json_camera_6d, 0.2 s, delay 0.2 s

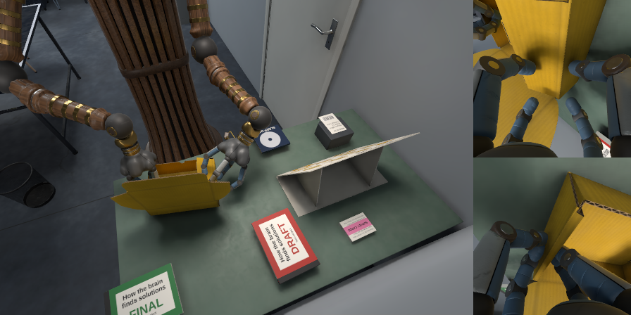R -335 124 908, 16 80 57, 92 8 -38, 11, tips 0 -21 173, 0 4 179, -10 9 173, -13 -14 171. L -79 83 874, -57 78 26, 23 -15 96, 77, tips 0 48 179, 47 0 179, 0 -48 179, -48 0 179. Base. Camera 849, -2 -58 -81
{"right": {"position": [-0.335, 0.124, 0.908], "rotation": [0.350, -0.589, 0.728, 0.923, 0.084, -0.376], "gripper": 0.011, "thumb": [0.000, -0.021, 0.173], "index": [0.000, 0.004, 0.179], "middle": [-0.010, 0.009, 0.173], "ring": [-0.013, -0.014, 0.171]}, "left": {"position": [-0.079, 0.083, 0.874], "rotation": [-0.790, -0.605, 0.100, 0.234, -0.146, 0.961], "gripper": 0.077, "thumb": [0.000, 0.048, 0.179], "index": [0.047, 0.000, 0.179], "middle": [0.000, -0.048, 0.179], "ring": [-0.048, 0.000, 0.179]}, "base": [0.000, 0.000, 0.000]}

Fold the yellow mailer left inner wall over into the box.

{"right": {"position": [-0.336, 0.130, 0.917], "rotation": [0.360, -0.596, 0.718, 0.918, 0.091, -0.385], "gripper": 0.000, "thumb": [0.000, -0.006, 0.163], "index": [-0.044, 0.000, 0.142], "middle": [0.000, -0.023, 0.149], "ring": [0.012, 0.000, 0.152]}, "left": {"position": [-0.094, 0.095, 0.883], "rotation": [-0.833, -0.454, 0.318, 0.474, -0.288, 0.832], "gripper": 0.076, "thumb": [0.000, 0.048, 0.178], "index": [0.048, 0.000, 0.179], "middle": [0.000, -0.048, 0.179], "ring": [-0.048, 0.001, 0.179]}, "base": [0.000, 0.000, 0.000]}
